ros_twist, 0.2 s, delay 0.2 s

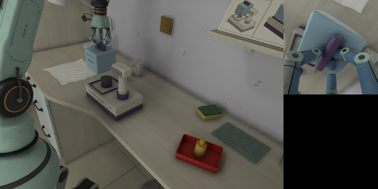R 493 33 227, -3 4 -100, 92 -38 -4, 11, tips 0 -19 147, 8 7 143, -8 8 144. Base. Camera -313 -579 587, 76 35 -55, 44 -90 4

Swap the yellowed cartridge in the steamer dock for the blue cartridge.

twist: {linear: {x: -0.134, y: -0.145, z: 0.057}, angular: {x: 0.09, y: 0.11, z: 0.00}}
gripper: {position: 0.000}
thumb: {thumb_x: 0.000, thumb_y: 0.000, thumb_z: 0.000}
index: {index_x: 0.006, index_y: -0.001, index_z: 0.005}
middle: {middle_x: -0.006, middle_y: -0.001, middle_z: 0.005}
cmd_vel: {linear: {x: 0.000, y: 0.000}, angular: {z: 0.00}}
